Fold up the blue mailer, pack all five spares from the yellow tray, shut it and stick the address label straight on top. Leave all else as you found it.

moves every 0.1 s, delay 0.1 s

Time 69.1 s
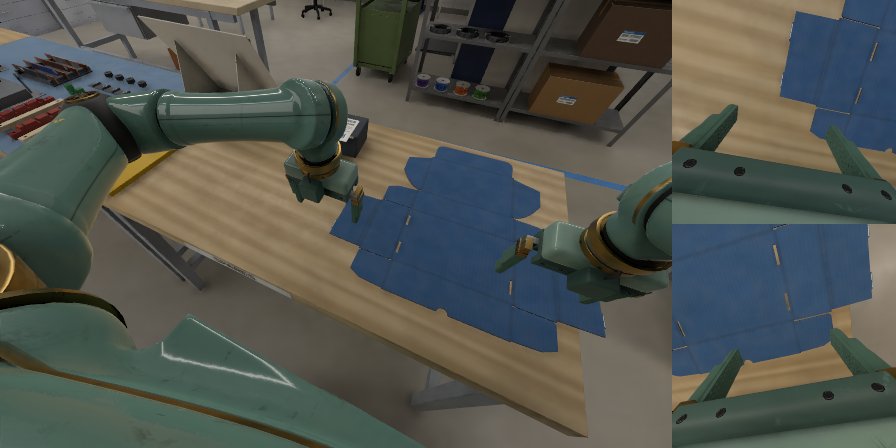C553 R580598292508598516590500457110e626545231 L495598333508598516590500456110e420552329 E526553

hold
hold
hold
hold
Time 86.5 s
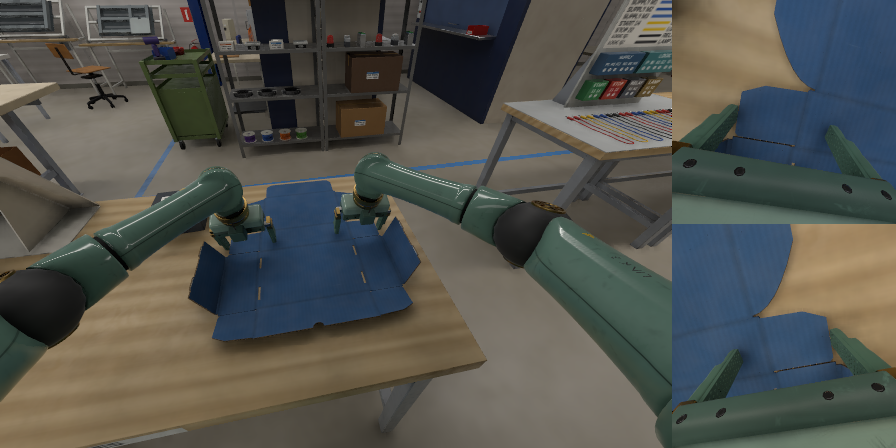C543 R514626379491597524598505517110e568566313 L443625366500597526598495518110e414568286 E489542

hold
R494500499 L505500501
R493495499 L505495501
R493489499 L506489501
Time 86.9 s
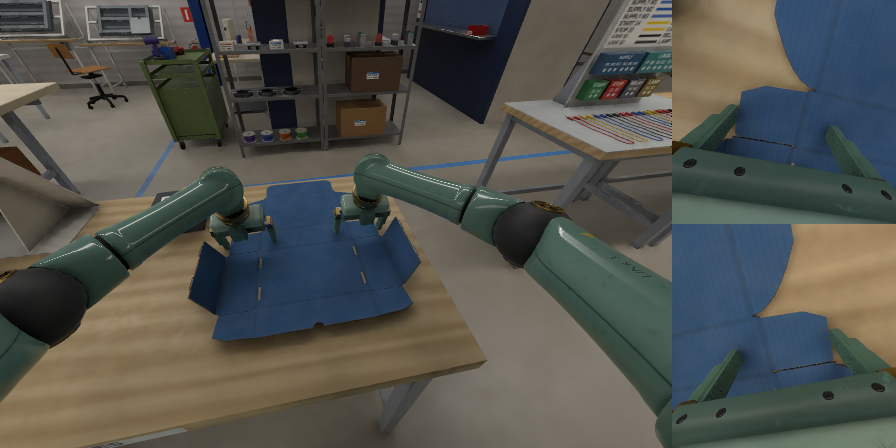C543 R514626379492597525598504518110e568566313 L443625366499597526598496519110e414568286 E489542

R491483497 L509483501
R490482496 L511481500
R489486497 L512485501
R491492498 L509492501
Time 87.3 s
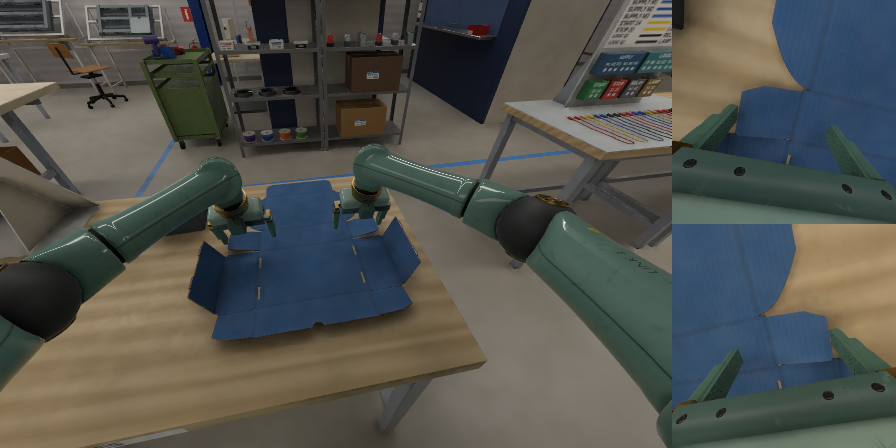C543 R513620379492596525598504518110e568563314 L444619367499597526598496518110e413566287 E489542

R499503499 L501503499
R508514501 L492514498
R509518501 L492518498
R504516500 L496516499
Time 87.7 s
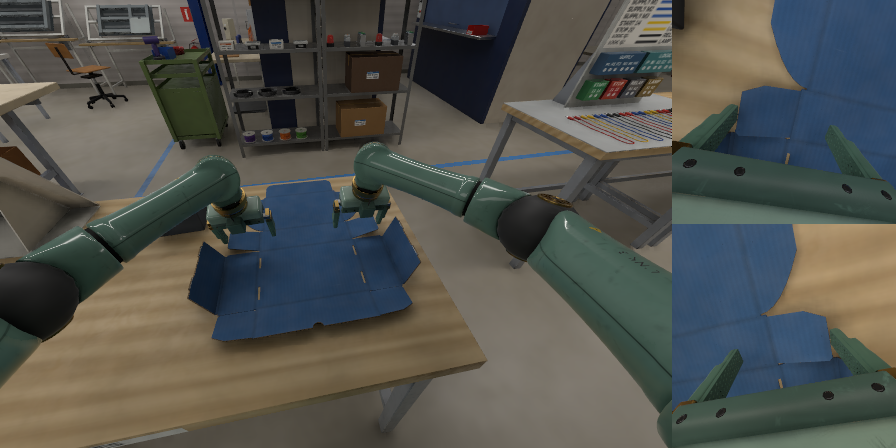C543 R514621379490597524598505518110e569564313 L443620366501597526598495518110e412566286 E489542

R497511498 L504510500
R492503498 L508503501
R491496498 L509495501
R490489498 L509489501
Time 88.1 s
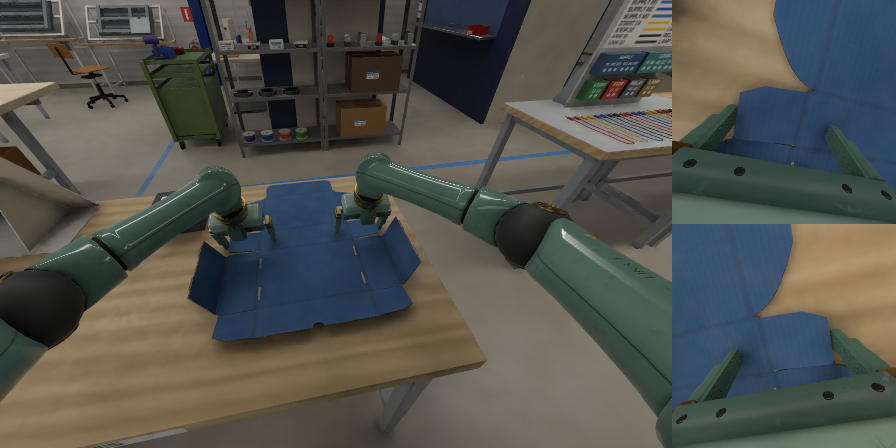C543 R514625379490596525598506518110e569566313 L443625366501597526598494518110e414569286 E489542

R485479496 L515480501
R479474495499499503485 L521474502501501497485
R474473494498499508500 L526473504502501492500e503488505
R467477493497499514464 L533477505502501486466
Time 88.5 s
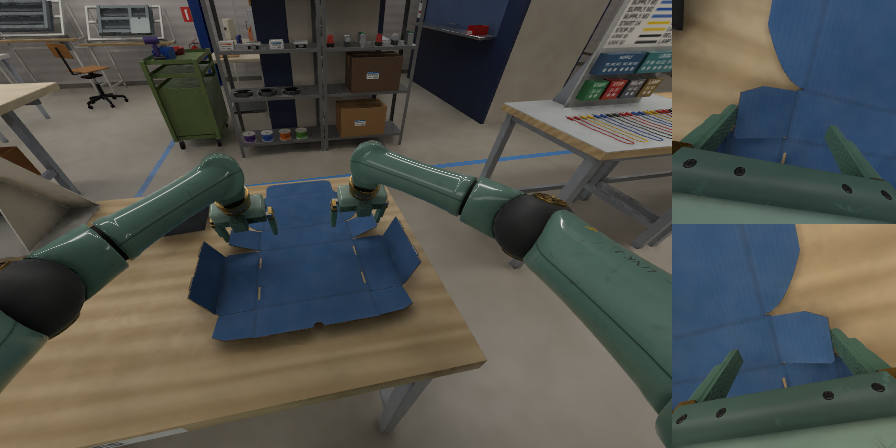C543 R512617380493597525599503517100e567562314 L445617367498596526598497519099e414565288 E489542

R472487496497500516500 L528486506502501483500
R473491495497500518470 L527491505503501482469
R477505494497500518500e505512496 L523504502504500483500
R482519496498499516500 L519518502503500484500
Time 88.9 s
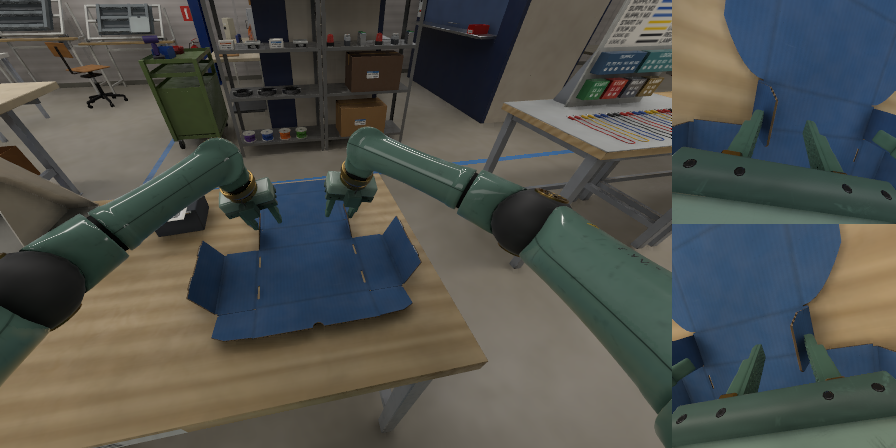C543 R499610376472594521595525517036e566562314 L458610369520594529595474517036e415564288 E489542

R485527497498500511500 L515527503502500488500
R487527497499500507500 L513527502502500494500
R493516498 L507516500501500498500
hold
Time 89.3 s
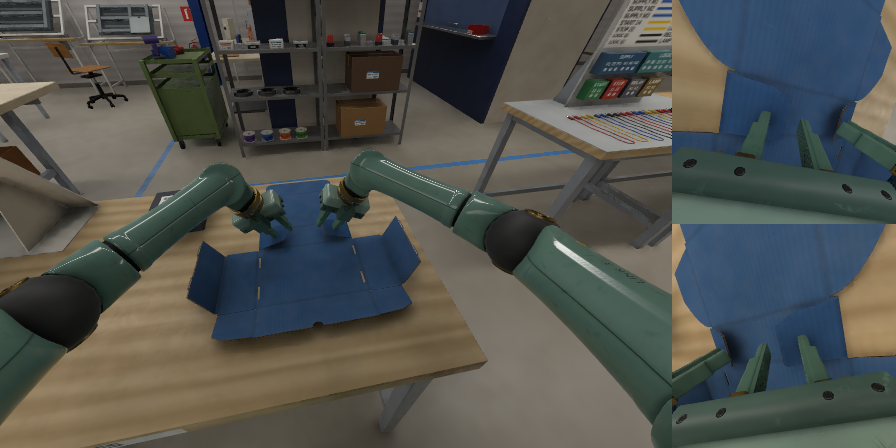C543 R493619375457588518590541516036e566570312 L465618370535588532589459517035e417572286 E489542

R499501499 L500501500
hold
R500497499 L499496500
R506480500 L493476499
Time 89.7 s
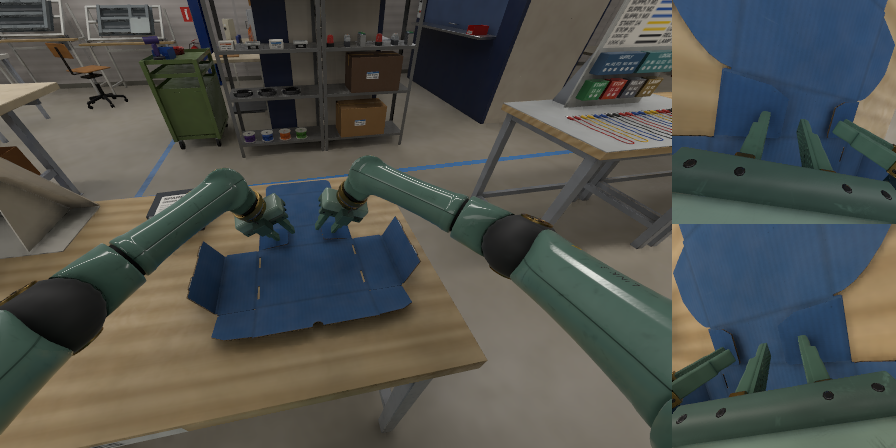C543 R492621375455588518589542516036e565570312 L466621370536588532589458516035e418572286 E489542

R512460501499500499514 L487454496500498499506
R512452494499500495500 L488448486500490498500
R509457483498499490540 L492456474498480497508
R503473468496498481539 L498472465497472495500e466489486
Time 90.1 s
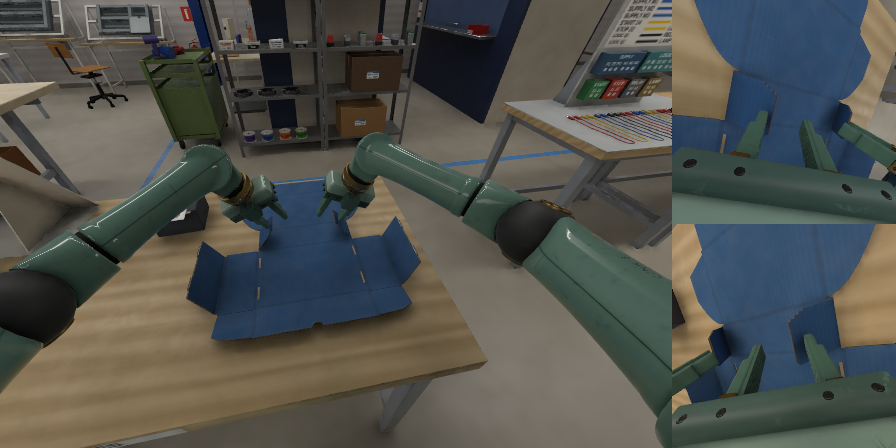C543 R495610375457588518590541516050e569564313 L462608369535587534588457519041e410567285 E489542

R498491456494497473531 L504486460497467494509
R496512459495498474500 L506493457497464494500
R497528469496499480500e476496502 L506493456497464494508
R499541483497499489500 L506494456497464494500
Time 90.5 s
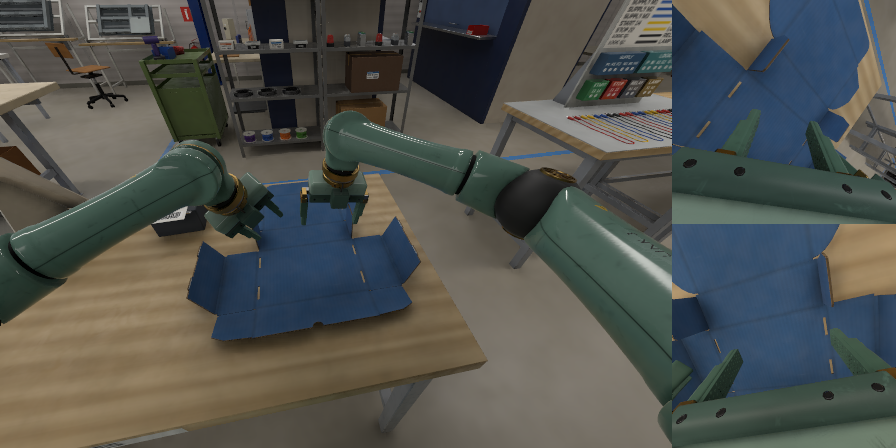C543 R496602361484598512598513517110e564554316 L462597354524586545568452556058e397564279 E489542

R500544494 L506494456496464494509
R501530498 L506495456496463494500
L507497455496464495505
L508510454497470496500
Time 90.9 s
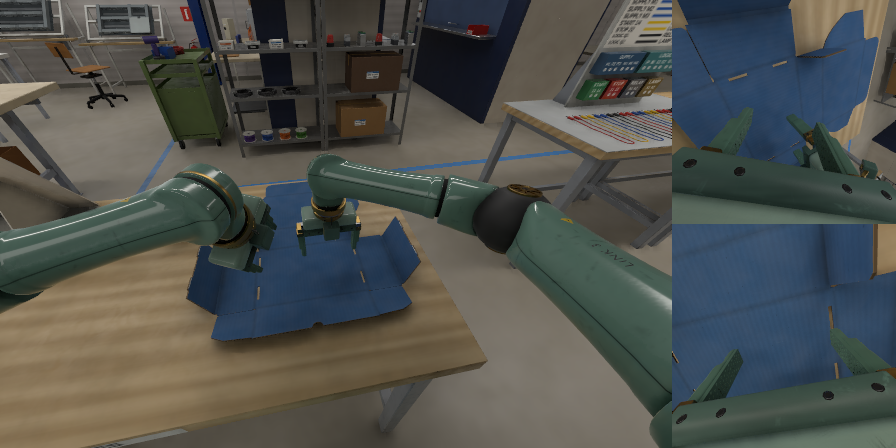C543 R495620354498600508598500518110e559561315 L465594332504586550517450585075e396558279 E489542

L510527456498477497500
L511541464498487498500
L510545472
L507530483
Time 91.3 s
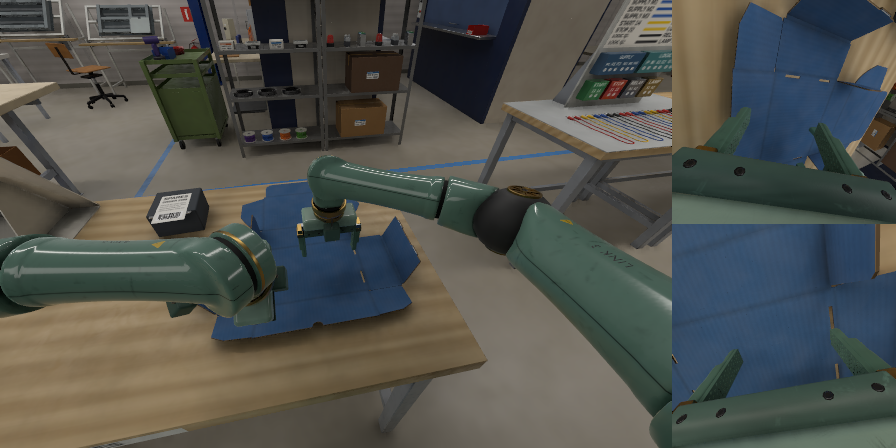C543 R495620354498600508598500518110e559561315 L469605315492588547484452586080e401557283 E489542

hold
hold
R500500500
R500502500 L500501499
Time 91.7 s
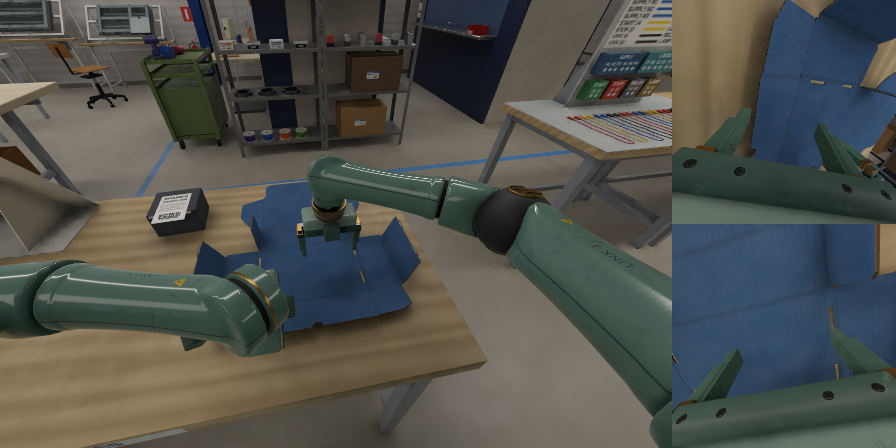C543 R495620354498600508598500518110e560561315 L471613310492588547484453587080e403562283 E489542

R499510499 L500507500e501509498
R499518499 L500512501e501514496
R500516500 L500514502
R500508500 L501514501
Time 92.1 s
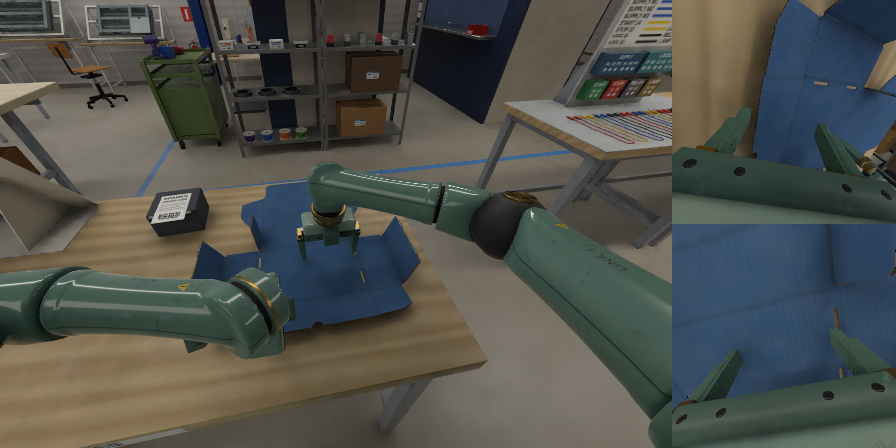C543 R495624354498600508598500518110e559563314 L471615311492588546484453587080e403565282 E489542

R500505499 L500509503
R500506499500500500500 L499503507
L498500508
L499498508500500500496
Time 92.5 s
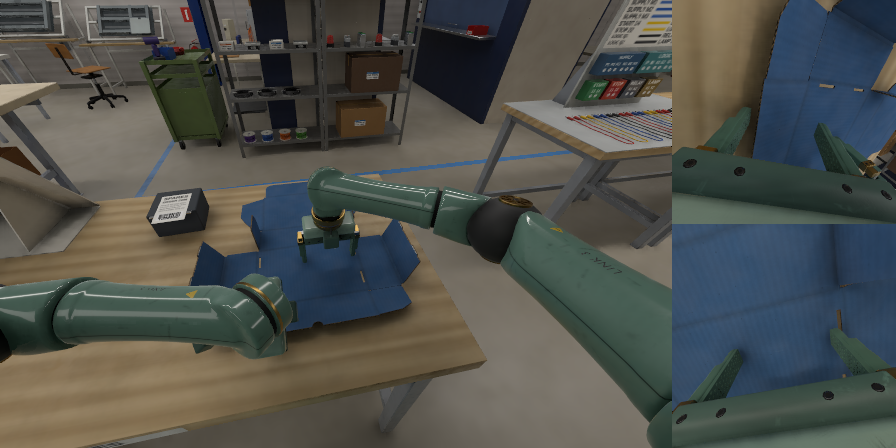C543 R495626355498600509598500518110e558564314 L470620313492588546484453587080e403568281 E489542

L499491508
L498482510501500500493
L497479514
L497481516500500500492
